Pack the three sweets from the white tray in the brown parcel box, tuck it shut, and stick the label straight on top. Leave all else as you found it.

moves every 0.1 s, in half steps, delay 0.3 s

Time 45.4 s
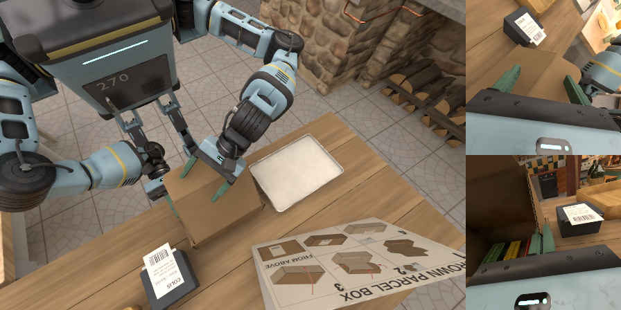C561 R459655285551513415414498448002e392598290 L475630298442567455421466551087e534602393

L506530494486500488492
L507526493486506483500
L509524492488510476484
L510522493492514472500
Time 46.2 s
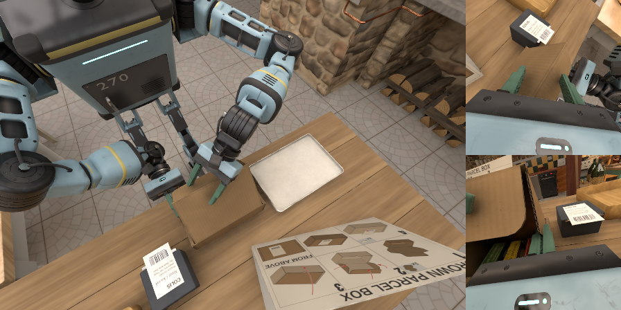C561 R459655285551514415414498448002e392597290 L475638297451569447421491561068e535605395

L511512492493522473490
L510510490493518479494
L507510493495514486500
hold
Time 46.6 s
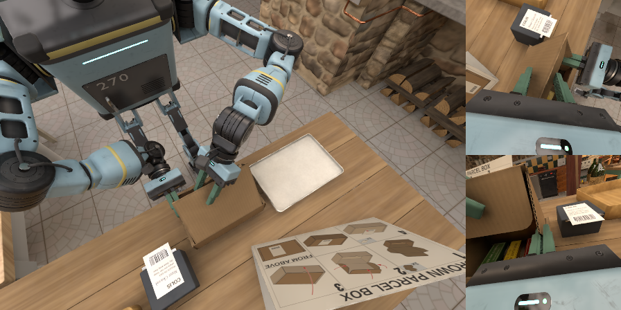C561 R459655285551514415414498448002e392597290 L477640296461577449433514573039e533602392

L504504496500502497500
hold
hold
hold
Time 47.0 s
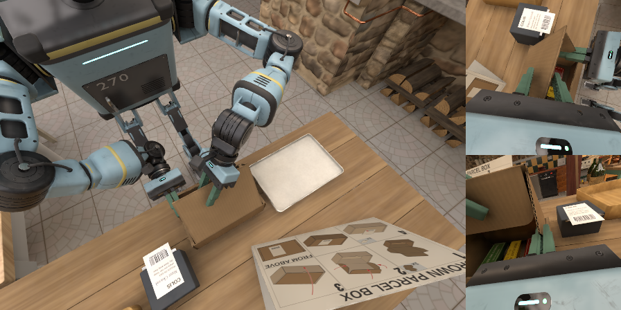C561 R459655285551514415414498448002e392597290 L478642295462578450441521578038e533601390

hold
R500504500501498501516
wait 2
L503502497499500499497
R496498504500498500500 L503502497499500499509
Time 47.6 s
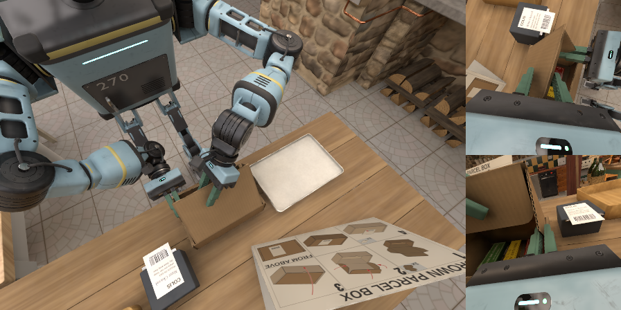C561 R459655285551514415415498448006e392597290 L478642295463578451441521578038e533601390

R487496518500494500500e479512493
R478492535501490499500e462524487
R468490550501484499500e455530485
R464492555501480499500e448534487 L500502500
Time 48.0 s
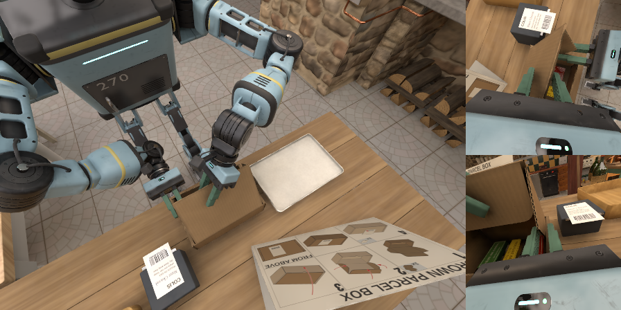C561 R458655286553515416416498446018e391597290 L478641295463578450441522578038e533601390

R462492550504482496500e441538488 L500504500
R467498532509486489512e434536489 L499508504496506493500
R467510509517490483500e421534490 L494516511490516487500
R468516492523492478500e410530493 L491522514485520484500
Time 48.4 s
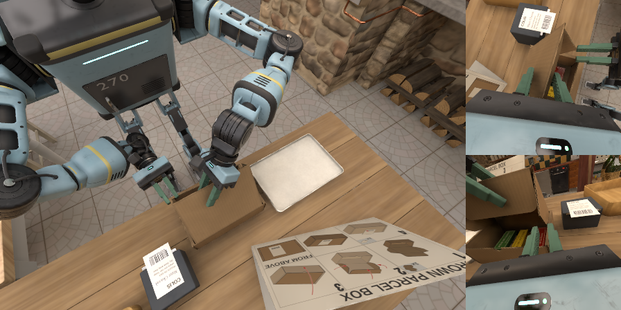C561 R451653297563516424423499436018e382603287 L478642295463578450441522578038e533601390

R468518487524494476500e405528497 L490526515482520481500
R469518485526494478500e408524503 L490528515482518481500
R469516485527494476500e407520507 L490530515483516483500
R472512483527494476500e416508509 L491530514485512484500
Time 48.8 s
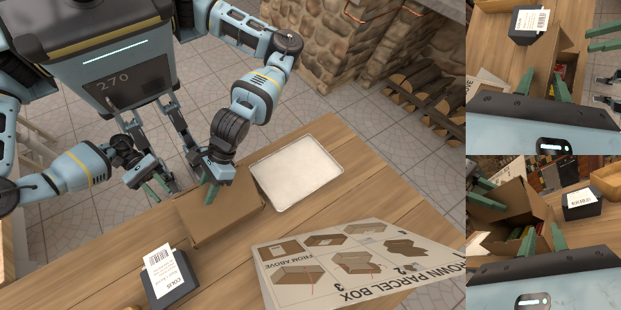C561 R444656299570516431429518432030e365610285 L477644297465577446453535581038e534602392

R479508476527494479500 L491528511483508486500
R486502469529494481500 L490526510486506488505
R493496465531496483500 L491526508490504493500
R495494460531496483500 L491522508497500500511
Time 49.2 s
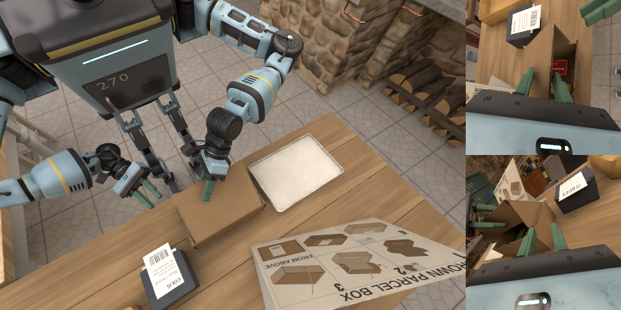C561 R437659295576517437437544436030e345614286 L476649300470573439466552579038e535605396

R495494460531496483500 L493518510503496511500
R495494460531496483500 L491512508508492520504e503506509
R495492463530494485500 L490508510512490527500
R496492462531494483500 L491504508514488531503
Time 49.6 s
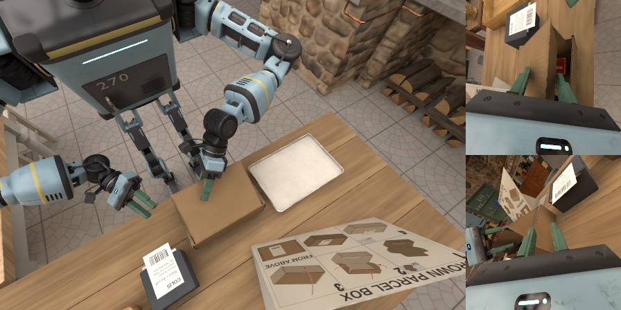C561 R436658288580520444446564445030e333610287 L474653302472571435470558576050e535609399

R496494465531496483500 L491502508515486533500
R496492465531496483500e474486508 L490502510517486531509
R496492462531496483500 L489502511519484531500
R496492462531496483500 L487504513519484529511
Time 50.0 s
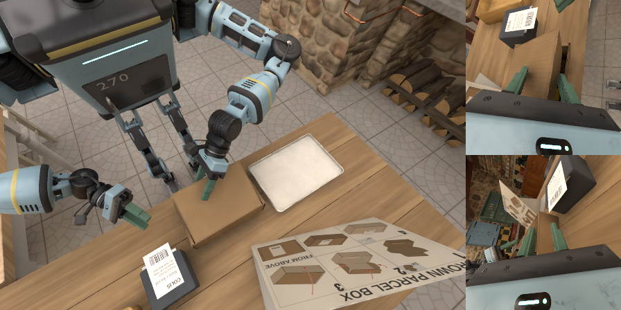C561 R435656279585522453458583463030e324605289 L472655304462568438452543576059e535611401

R495492463531496483500 L484512515521484524500
R495490463531496483500 L486516514515488519506
R496490462531494483500 L487522513
R493492470533494485500 L491530511504498504500
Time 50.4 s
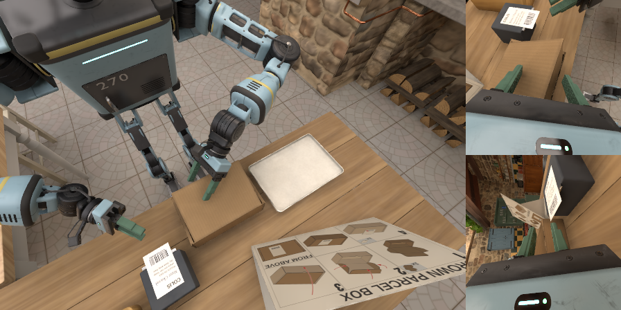C561 R434654270590521461471594484030e319604291 L470655306454567441436521574080e535613403

R490494484533496485500 L493530507
R487496498530498488500 L496528504
R489498511526498492500 L499524504
R491498514516498496500 L500516503
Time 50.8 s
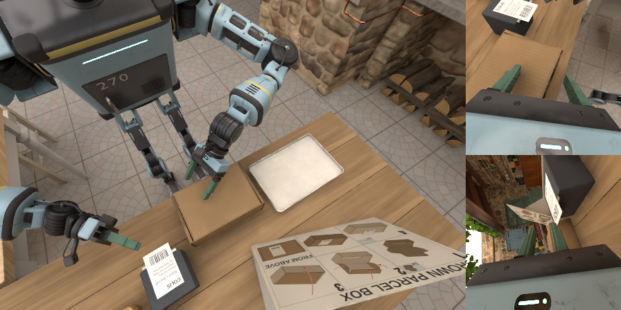C561 R432652263593519469482598506030e315606293 L467659308452567443432513572086e535616404

R496500507506498497500
L500498500e503490494
L500484500
L510466496500498503460
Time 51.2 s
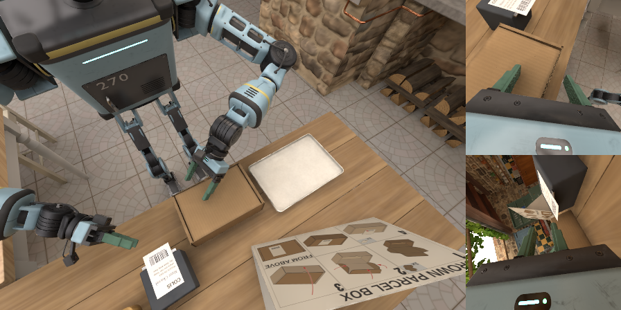C561 R430651265595518473487597521030e312607295 L467663309452567443432513572086e534618405

L530456491500494508460
L551458487500490514460
L571458481500488520460
L571466481500488520460
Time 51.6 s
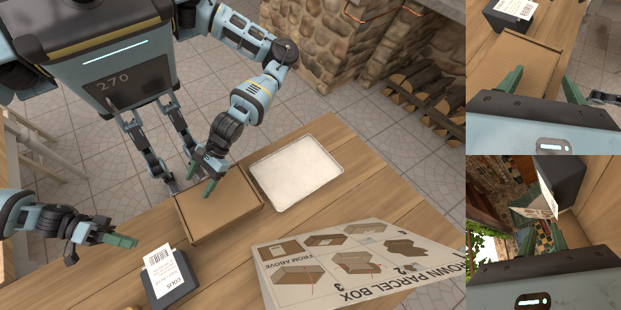C561 R430651265595518474488597521030e311607295 L469658309452566442431512571071e535616404

L557474484501490516465
R500500500 L533484491501492510500
L513492496499496504500
hold
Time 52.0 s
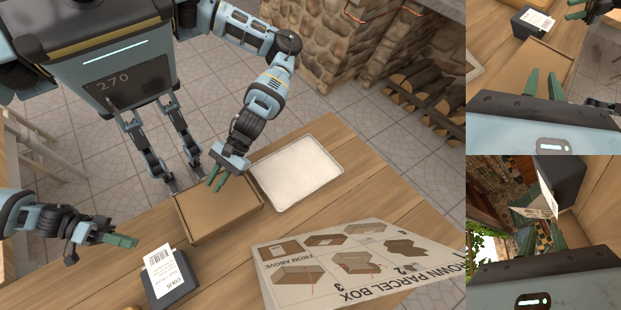C561 R430651265595518474488597521030e311607295 L483650305449559438424502565013e538613410

hold
hold
hold
hold
L497502500
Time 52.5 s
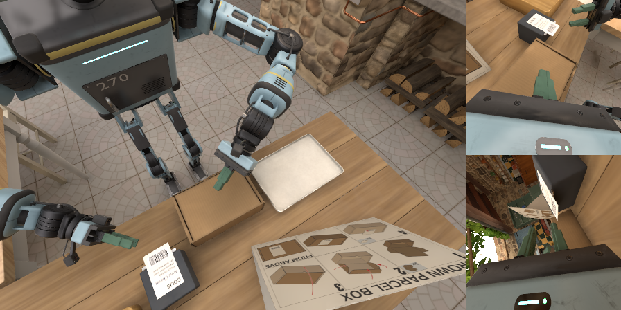C561 R430651265595518474488597521030e311607295 L486648304449557436422500563000e538613411

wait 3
R504508499
R509516497
R516528493
R521534488
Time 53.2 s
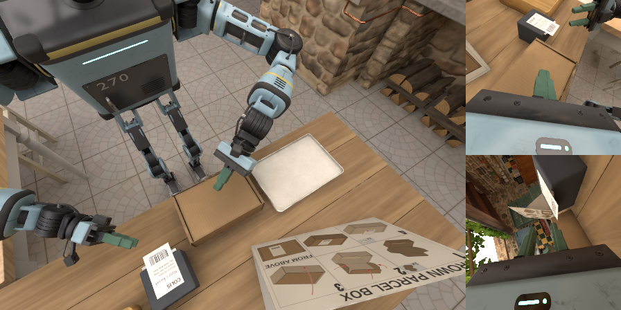C561 R430651265595518474488597521030e311607295 L485648304449557436422500563000e538613411

R523530483
R522520479e531506486
R522514479
R520510480
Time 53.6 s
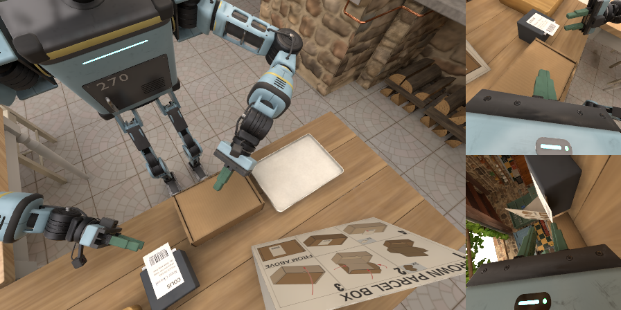C561 R433657263595518474488597521030e316610294 L485648304449557436422500563000e538613411

R514508486
R507504490
hold
hold
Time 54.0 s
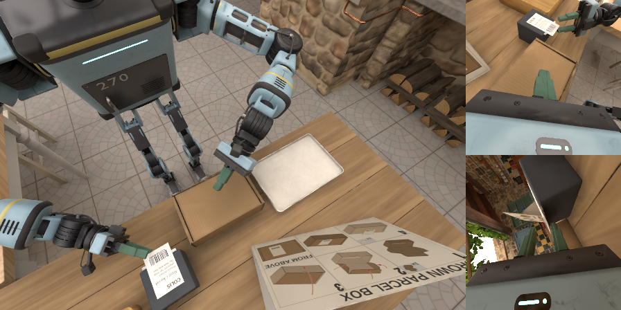C561 R438660259595517474488597521030e322612291 L485648304449557436422500563000e538613411

R500500500500500500497
hold
R500500500500500500490
hold
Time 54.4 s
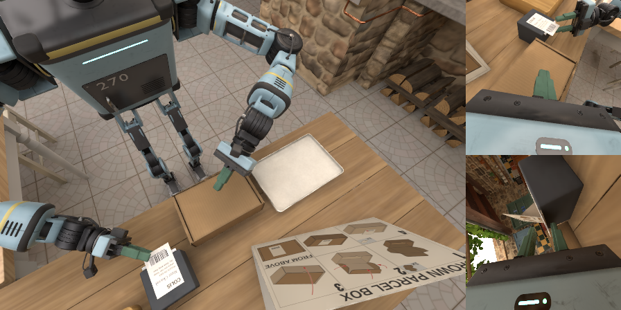C561 R439661258595518474488597521030e324612291 L485648304449557436422500563000e538613411

R499498501500500500491
hold
R499500501
R499500501
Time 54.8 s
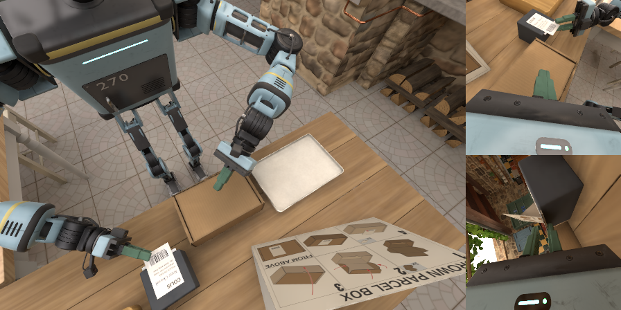C561 R439661258595518474488597521017e324612291 L485648304449557436422500563000e538613411

hold
hold
R500500500500500500494
hold
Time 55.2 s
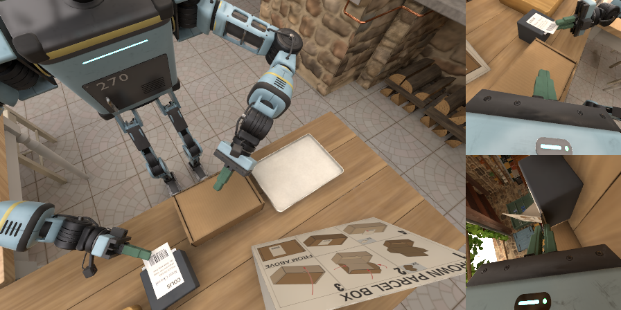C561 R439661258595518474488597521006e323612291 L485648304449557436422500563000e538613411

hold
hold
hold
hold
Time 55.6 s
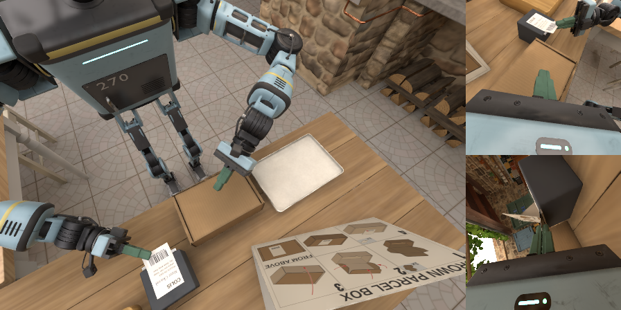C561 R439661258595518474488597521000e323612291 L485648304449557436422500563000e538613411

R501490501
R500478503
R499460504
R496444504
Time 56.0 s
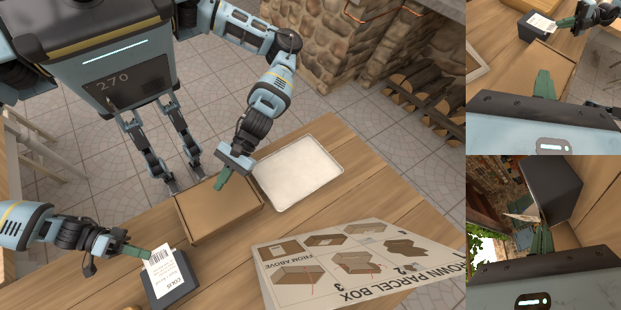C561 R439660258595518474488597521000e323612291 L485648304449557436422500563000e538613411

R497436506
R500436508e483466500
R511446517e497462491
R524460530501500501500
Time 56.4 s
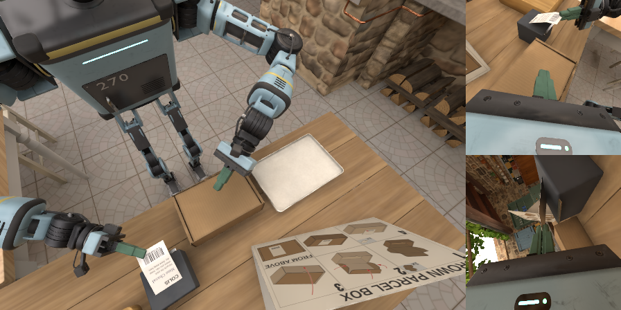C561 R438650259595517474488597521000e320609292 L485648304449557436422500563000e538613411

R542480549503502503500
R556492560506502503500
R561502566507502504500e571474470
R563502567504502504500e578476471
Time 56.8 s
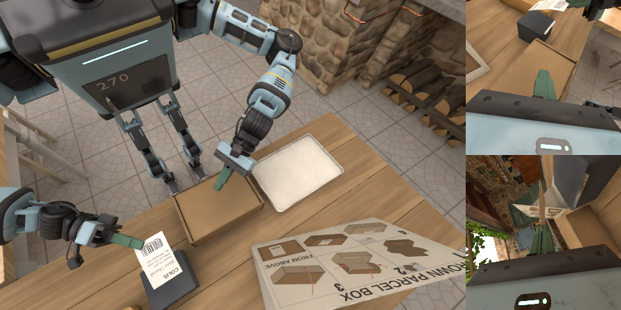C561 R442640265595518474488597522000e319602290 L485648304449558436422500563000e538613411

R561502566504502504500e581484477
R561504569507502504500e585490481
R563502567506502503500e588494487
R564502569506502503500e589498491
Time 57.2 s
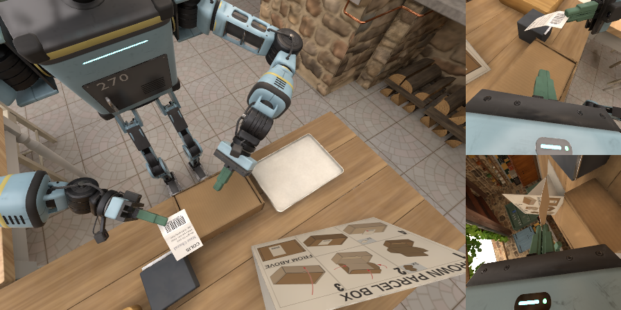C561 R454640277594521473486596525000e333596284 L485648304449557436422500563000e538613411

R561500566506502503500e588500498
R556502563506502503500e583502503
R542500546504500501500e562500504
R525500529
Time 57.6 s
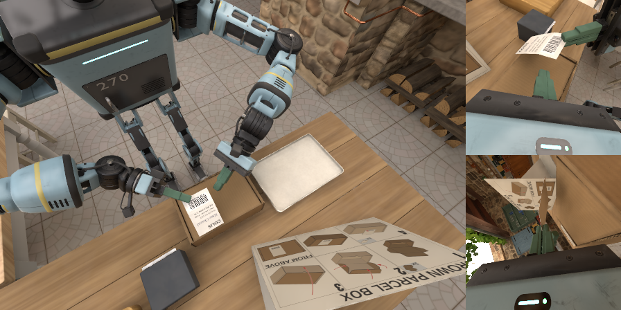C561 R469641294593525473483594530000e352594281 L485648304449557436422500563000e538613411

R514496514
R510494510
hold
hold
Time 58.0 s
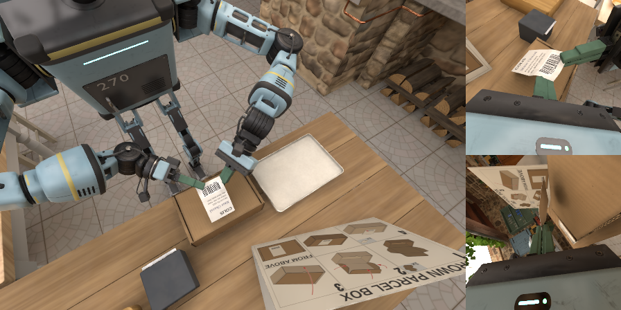C561 R476641302592528472482593533000e366595282 L487648304449557436422500562000e539613412

L492504497
L494504500
L499504501
L503504503
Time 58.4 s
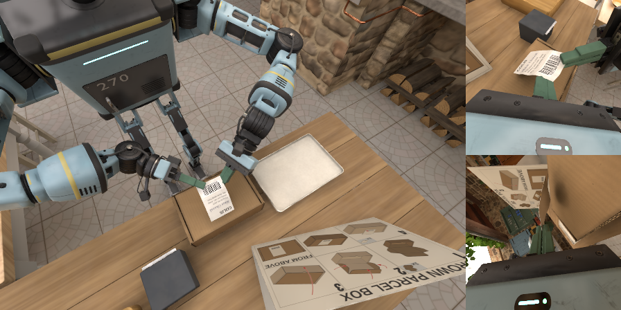C561 R477641303592528472482593533000e367595282 L487648304449557436422500562000e539613412

L507502504
L510500504
L508500506
L511502506
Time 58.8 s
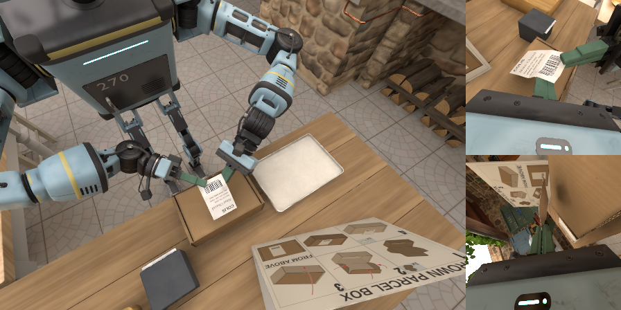C561 R478641304592527473482593532000e367595282 L487648305449557436422500563000e539613412

L511502506
L511502506
L508502506
L508500506
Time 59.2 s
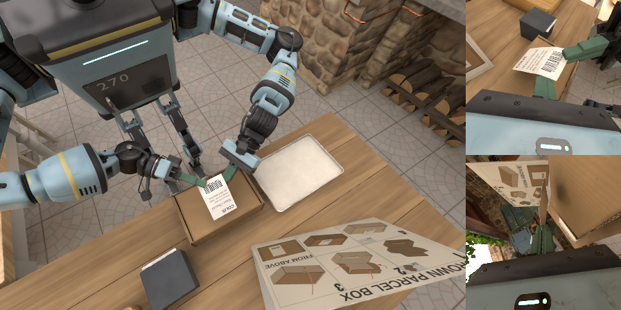C561 R477641303593527473482593532000e367595282 L489649306449557436422500563000e539613414

L510500504
L510502504
L508502506
L506500503
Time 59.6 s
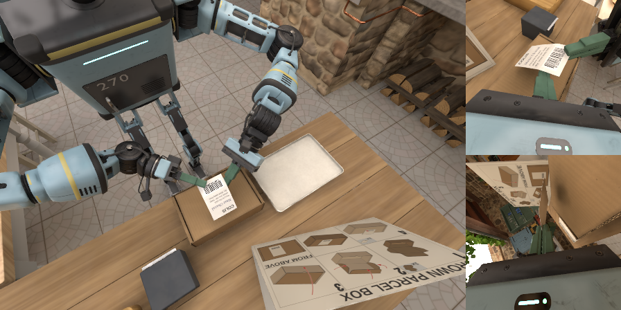C561 R477641303593527473482593532000e367595282 L491649307449557436422500563000e540613416

hold
hold
R499504501 L507500502
R500510503 L514498500500502500500
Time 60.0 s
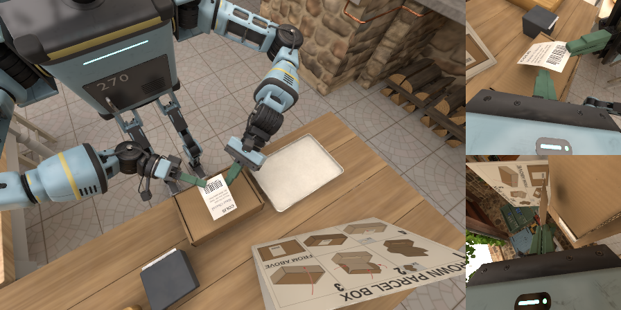C561 R477641303593527473482593532000e367595282 L493649308449557436422500563000e540613417

R499520504 L521498496500504500500
R497528506500502500500 L526498492
R497532506 L523500481501502501500
R498530507 L517502469
R496532507 L509504463
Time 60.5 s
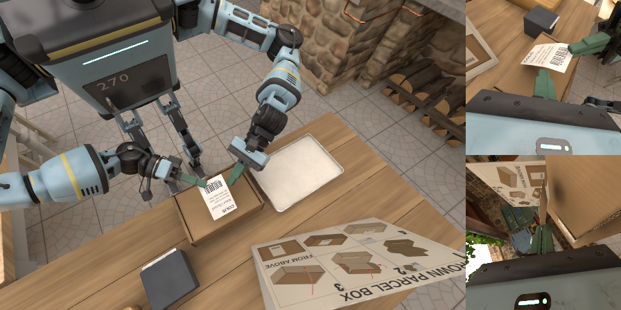C561 R477643304593527473482593532000e367597282 L496649308448557437423500564000e540613417

R496534507e506520506 L501506463
R497532506 L484512466
R498528507 L469516468
R497522506 L461522471
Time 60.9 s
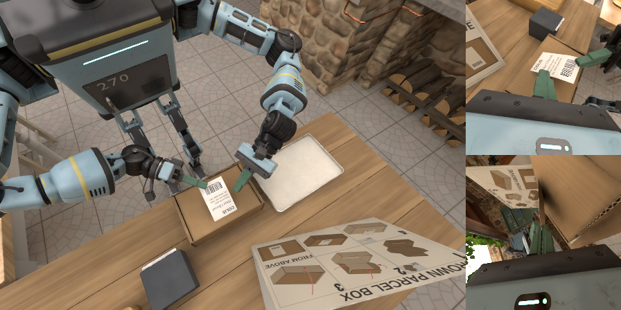C561 R477650305592527473482593533000e367603283 L500649302447557438424499565000e538614412

R499512504 L458520471
R499506501 L462522475e488504470
R500502500 L472522483
L483520491
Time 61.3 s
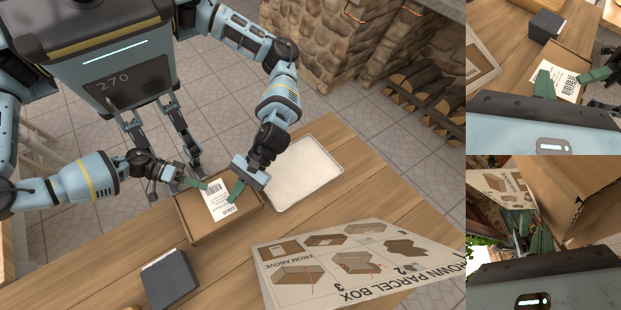C561 R476656306592527473482593533000e368607284 L494652295447557438424499565000e535616404

L493520496
L499522499
L500520500
L500514500
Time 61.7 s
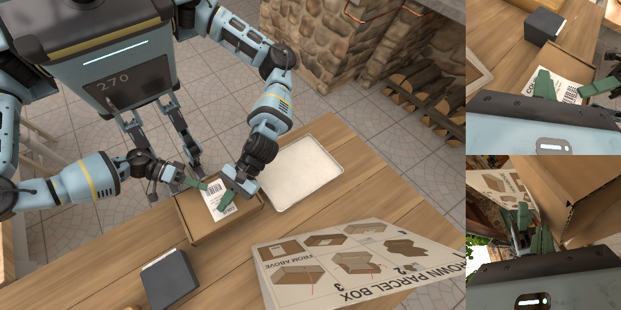C561 R476657307592527473482593532000e368608284 L488657291447557438424499564000e532618399

L499512501
hold
hold
hold
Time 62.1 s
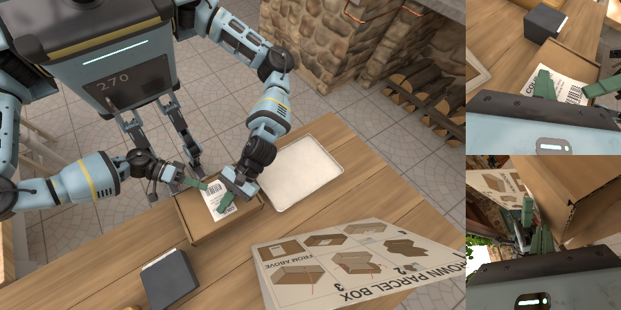C561 R476657307592527473482593532000e368608284 L487660291447557437423500564000e531620399

R500500500500502500514
R500498500
hold
R499496499501500501500
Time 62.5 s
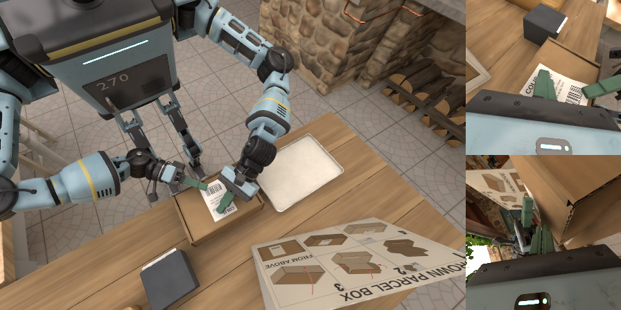C561 R476657307592527473483593532000e368608284 L487660290447556437423500564000e531620399

R489492500
R477488505 L501510504
R466488508 L497500511
R457484508500500500540e468488495 L491488520
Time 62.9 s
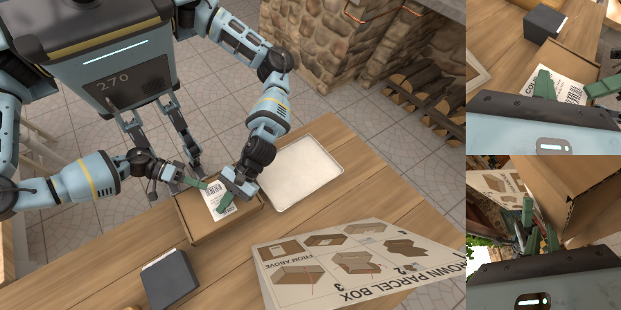C561 R476657307592527472482593533014e368608284 L487660291447556437423500564000e531620399

R455476505500500500540e463480494 L484486529
R453470498500500500540e455476494 L478494538
R452468491500500500529e448474495 L483510531
R452464488e443470496 L493516515
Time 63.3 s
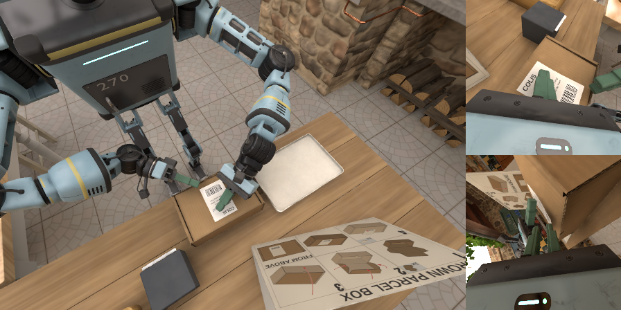C561 R469654308592528472482593533017e362606283 L486659293447557438423499564000e533619401

R454464487e442468498 L496520507
R455464488e443470502 L499514501
R462470490e452476505 L501514501
R475480491 L501514501
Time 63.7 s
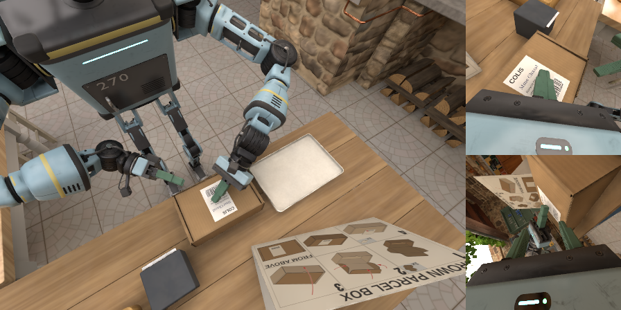C561 R458646307592528472482593533060e351600282 L483660299447557438423499564000e534618405

R489490494 L499506504
L497498508
L493490515
L487484524
